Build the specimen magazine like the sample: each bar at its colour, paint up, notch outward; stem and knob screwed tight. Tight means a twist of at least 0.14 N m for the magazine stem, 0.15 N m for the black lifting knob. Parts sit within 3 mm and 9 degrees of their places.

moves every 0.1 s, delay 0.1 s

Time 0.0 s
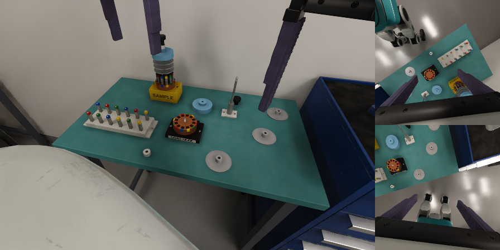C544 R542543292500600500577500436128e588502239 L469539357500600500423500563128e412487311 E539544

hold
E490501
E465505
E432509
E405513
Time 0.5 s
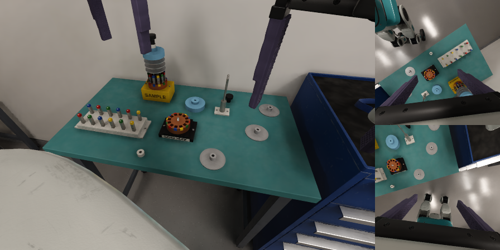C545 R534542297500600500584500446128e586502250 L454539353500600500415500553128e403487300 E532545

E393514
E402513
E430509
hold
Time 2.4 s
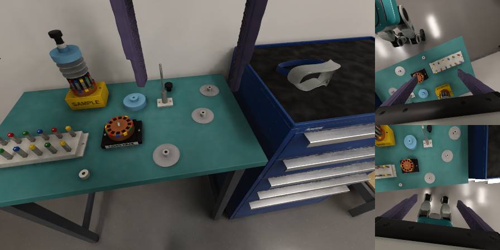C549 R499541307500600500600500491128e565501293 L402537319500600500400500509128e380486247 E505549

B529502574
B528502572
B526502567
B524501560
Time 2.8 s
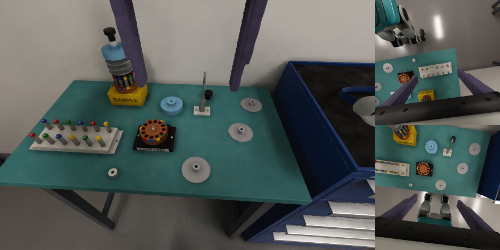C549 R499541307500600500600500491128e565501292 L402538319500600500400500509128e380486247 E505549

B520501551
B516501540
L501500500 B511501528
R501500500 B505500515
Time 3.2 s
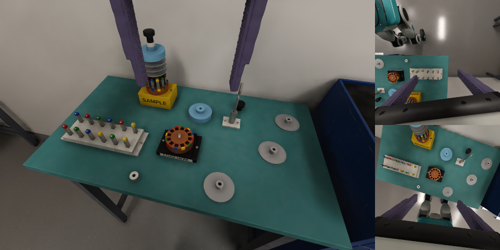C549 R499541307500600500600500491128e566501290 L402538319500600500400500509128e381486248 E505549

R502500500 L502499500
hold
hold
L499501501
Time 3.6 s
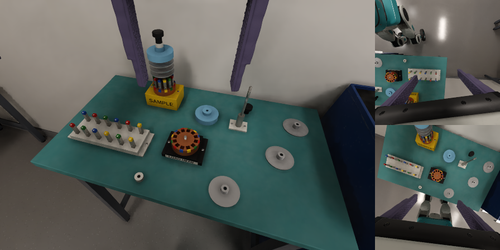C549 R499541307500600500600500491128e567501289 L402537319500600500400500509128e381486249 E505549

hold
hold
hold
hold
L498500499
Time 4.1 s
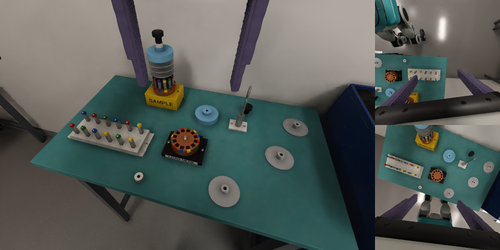C549 R499541307500600500600500491128e567501289 L402538320500600500400500509128e382486249 E505549

L494500498501498499500
L490501497501497498500
L487502496502496498500e493506491
L484502496502496497500e492507488
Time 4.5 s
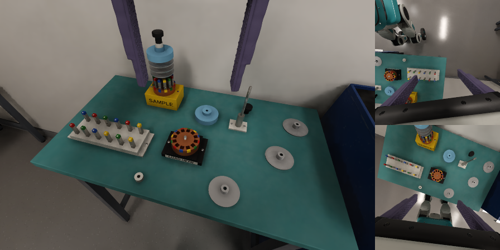C549 R499541307500600500600500491128e567501289 L398538318502600502400502505128e379488246 E505549

L481503494502495496500e489510487
L478505493502494496500e487513485
L478508492503493495500e486517484
L479511492503494494500e485520484
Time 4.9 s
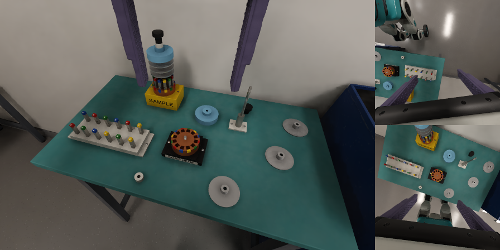C549 R499541307500600500600500491128e567501289 L390540316509599506401510496128e373494240 E505549

L479515493502494493500e485523486
L481518494502494493500e485526488
L485522495502495492500e486529490
L490524497502497492500
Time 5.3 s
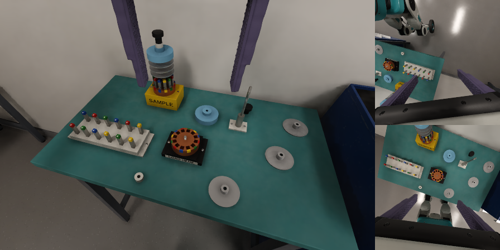C549 R499541307500600500600500491128e567501289 L382548313520597511403522489128e366506234 E505549

L495527501501498491500
L501528504501499491500e489536502
L508529508501501491500e491537507
L515529512501504492500e494534511
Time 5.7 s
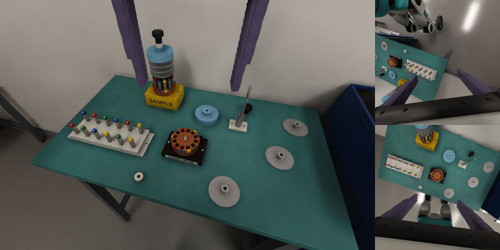C549 R499541307500600500600500491128e567501289 L382560315534593514407536488128e362522234 E505549

L522527515501505493500e496533518
L528523518501507493500e498532523
L533520520501509495500e502530528
Re501498500 L538516522502510496500e505524531
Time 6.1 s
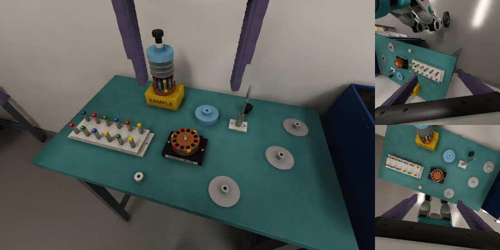C549 R499541307500600500600500491128e567501289 L394571322545589510411545498128e361536244 E505549

L542511524502511498500e507518534
L543505524503511500500e510512537
L542502523503511502500e512505537
L538500522502509503500e514498537
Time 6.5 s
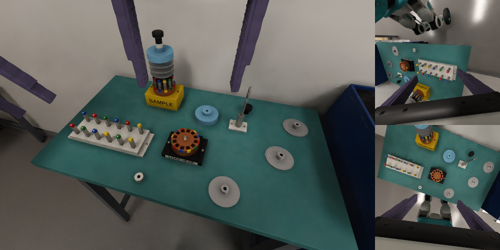C549 R499541307500600500600500491128e567500289 L412574332546588505412545515128e366541260 E505549

L532499521500506505500e516495536
L525499520498503507500e517490534
L518499518496501508500e517485531
Re501500500 L511497516496499510500e518482526
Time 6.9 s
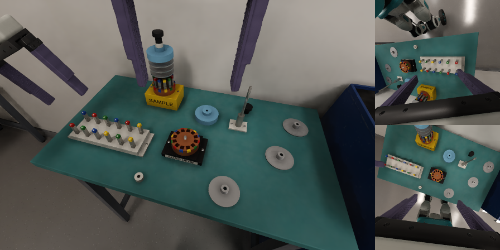C549 R499541307500600500600500491128e567500289 L424574341537593499409537519128e374537275 E505549

L508494514498498511500e518481524
L505491513499498512500e516480518
L502490512499497512500e516480516
L499489511500497511500e516478515
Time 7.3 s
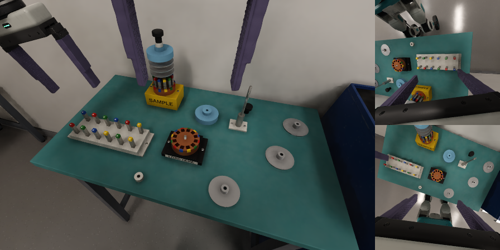C549 R499541307500600500600500491128e567500289 L426570347520598498403521515128e381528284 E505549

L498488510500497510500e514479510
L497487509501497510500e512482507
L497489507501497509500e511485506
L497490505501498507500e509488505
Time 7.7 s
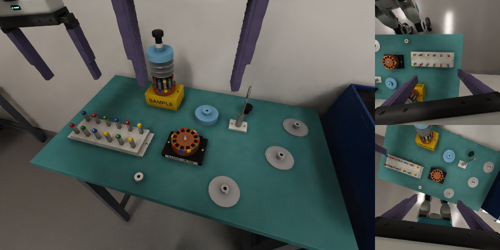C549 R499541307500600500600500491128e567500289 L425565351506600499401506511128e387520288 E505549

L497492504501498505500e507490504
L498494503501498503500e504493501
L498497502501499502500
hold
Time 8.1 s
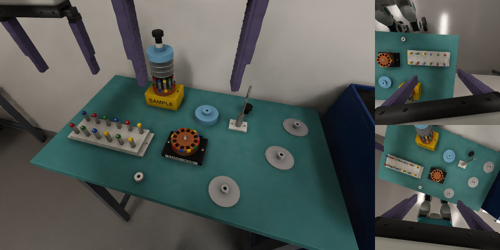C549 R499541307500600500600500491128e567500289 L424562352500600500400500508128e389517289 E505549

hold
R514504500500500500493e516496496 L511509492500516500485
R529509501500500500482e532491489 L522519484500532500464
R543512501e544491484 L531525478500543500500
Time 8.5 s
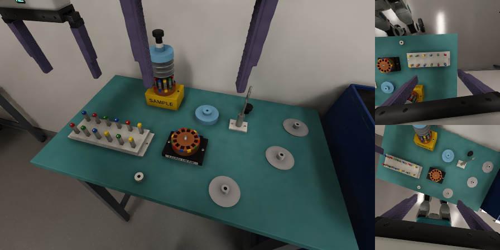C549 R506543307500600500600500491128e574499287 L429566349500600501405500532128e388519288 E505549

R550514501500500500471e548500484 L535528475499549500460
R553515502e549510485 L536530474499552500462
R554516502499500500488 L536531474500553500461
R554515501 L535530474500553500500
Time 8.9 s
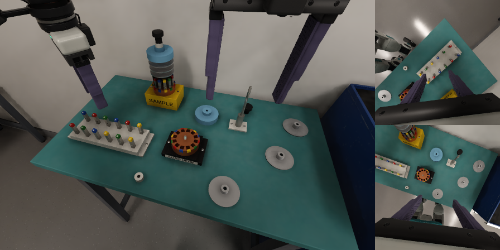C549 R528549307499600500600501491088e595502279 L444579337499600501455499589050e387524289 E505549

R554515501500500499489 L535531474499552499484
R554515502 L531534477499546499500e506512507
R554515502500500499489 L525536482499537500500e508511508
R554515501 L514531490500521500500
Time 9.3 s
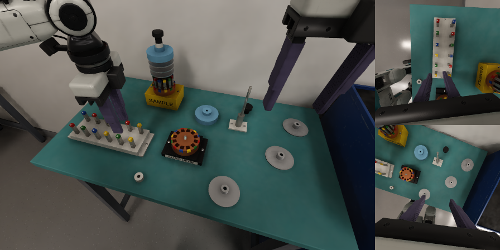C549 R552556308499600500600501491066e613511269 L457594327499600500522500598034e391530293 E505549

R552515501499500499494 L505525496500507499500
R544513501 L501520499500501499500
R534510501 L500517500
R519505501e508503488 L500510500
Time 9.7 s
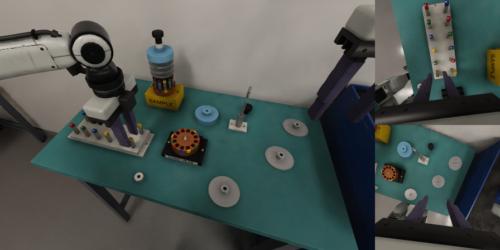C549 R571562308500600500600500491060e623518259 L459604326500600500529500596034e391534293 E505549

R506502500
hold
hold
L500499500500500500466
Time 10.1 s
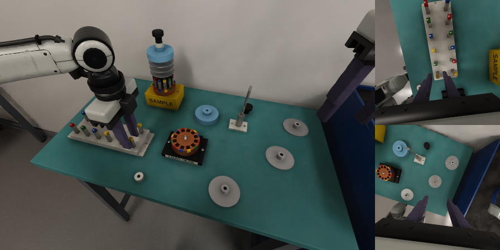C549 R573562308500600500600500491060e624518258 L458604326500600500528500596034e391535293 E505549

hold
hold
hold
hold
hold
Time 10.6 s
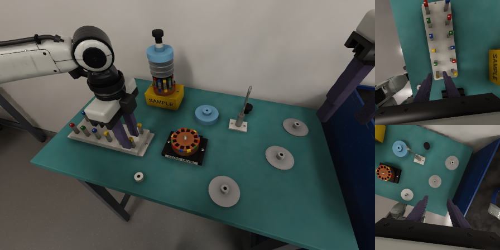C549 R573562308500600500600500491060e623518258 L458604326500600500528500596034e391535293 E505549

hold
hold
L500498500
L500488500
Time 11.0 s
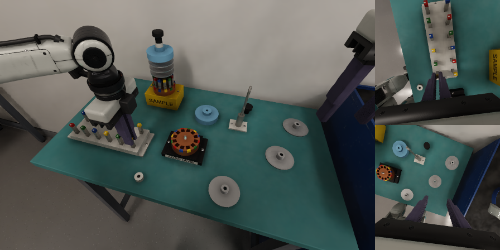C549 R573562308500600500600500491060e623518258 L458604326500600500528500596009e391534293 E505549

L500474500
L502459500500499500500e502480500
L506449499500497500500e508475503
L522451497500492501500e520476511
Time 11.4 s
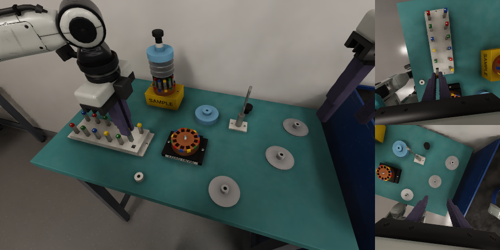C549 R573562308500600500600500491060e624518258 L460587326500600500526499596009e392527293 E505549

L539462494499486500500e531478517
L552479492499482500500e542482521
L559493492500479500500e548487521
L562500491500478500500e552491519
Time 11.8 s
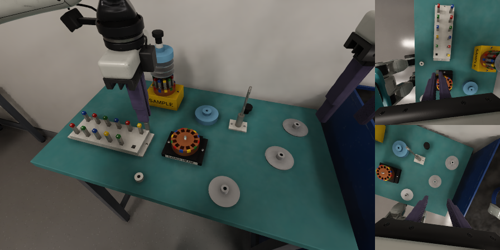C549 R573563308500600500600500491060e623518258 L480577323499600500501500600009e409519302 E505549

L559504491501478499500e550493514
L542516494501484499500
R500499500 L523528497500492499500
L508531499500497499500
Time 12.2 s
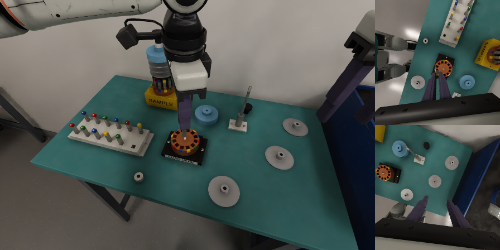C549 R573562308500600500600500491060e623518258 L499583320499600500477500597009e426520306 E505549

L502526500500499499500
L500515500
hold
hold
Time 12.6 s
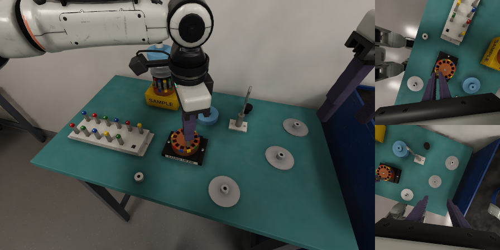C549 R573562308500600500600500491060e623518258 L500591320500600500476500597009e425524307 E505549

hold
L500503500
L500507500
L500509499
L500509499
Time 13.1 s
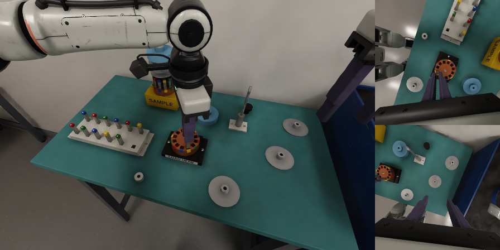C549 R573562308500600500600500491060e623518258 L500593320500600500476500597009e425525307 E505549

L500506500
hold
hold
hold
L500505500
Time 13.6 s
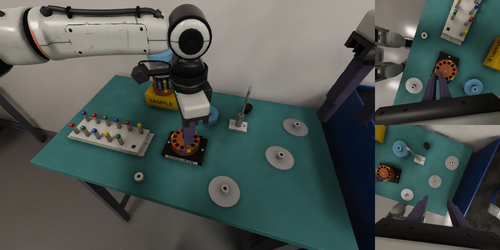C549 R573562308500600500600500491060e623518258 L500595320500600500476500597009e425526307 E505549

L501509500500500500515
L501507499500500500512
hold
L500501500
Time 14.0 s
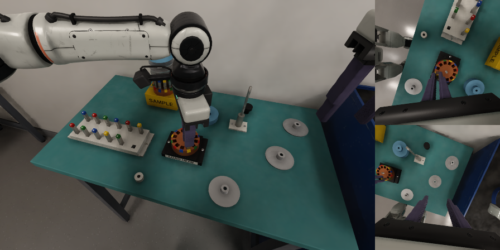C549 R573562308500600500600500491060e624518258 L500597319500600500476500597021e426527308 E505549

hold
hold
hold
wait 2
L500488500
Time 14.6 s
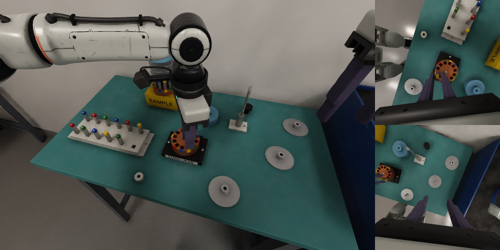C549 R573562308500600500600500491060e623518258 L500597320500600500476500597021e426527308 E505549

L497477501500501500500
L480476509500505500500e481486494
L460483517500509500500
L446491523500512500500
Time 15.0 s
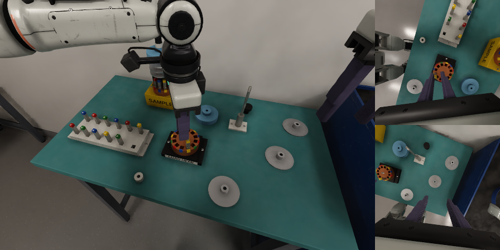C549 R573562308500600500600500491060e623518258 L491588323500600500484500599021e418523305 E505549

L439498525500514500503
L438501526500514501500
L438502526500514501500e463504481
L438502526500514501500e466504480
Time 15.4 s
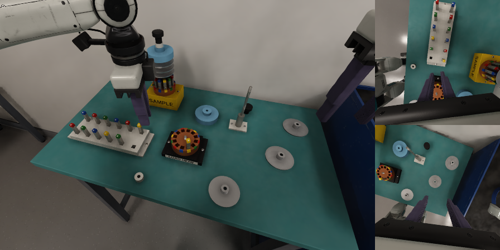C549 R573562308500600500600500491060e624518258 L464588335500600500505500600021e399526298 E505549

L438502526500514500500e471504481
L441506525500514501500
L447513523500513501500
L466525515500508501500
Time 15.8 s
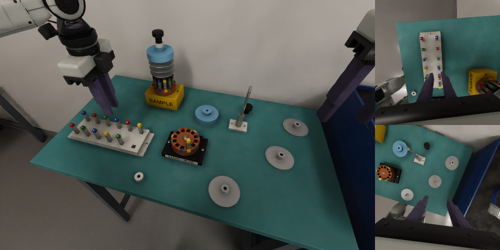C549 R573562308500600500600500491060e624518258 L439591346500600499525501597024e388529291 E505549

L484533507501504501500
L496530502
L500521500
L501511500
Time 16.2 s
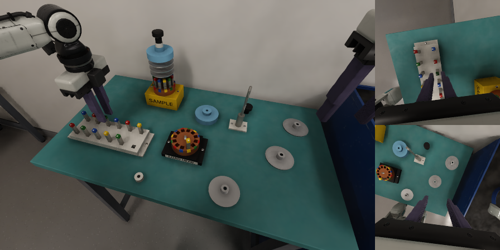C549 R573562308500600500600500491060e623518258 L435603348500600500528500596024e387534290 E505549

L500504500
hold
hold
L500500500500500500476
hold
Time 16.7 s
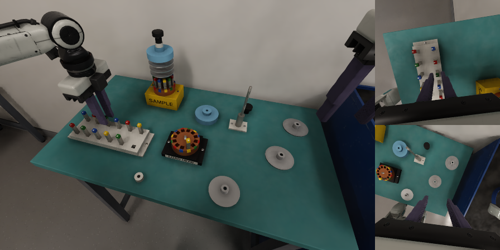C549 R573562308500600500600500491060e623518258 L435604348500600500528500596024e387534290 E505549

hold
hold
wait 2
L500498500
L500487500
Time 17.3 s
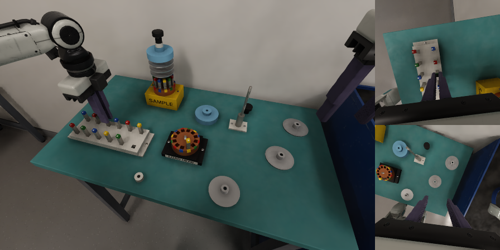C549 R573562308500600500600500491060e623518258 L435604348500600500528500596009e387534290 E505549

L501474500e500487499
L502460499500499500500e502480500
L505450498500498500500
L518451494499492500500
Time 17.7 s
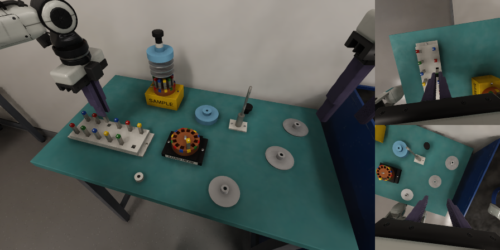C549 R573562308500600500600500491060e623518258 L435591348500600501527500596009e387527290 E505549

L534461488499485500500
L547477483500480500500
L555491481500477500500e523489514
L558498480499476500500e528490516
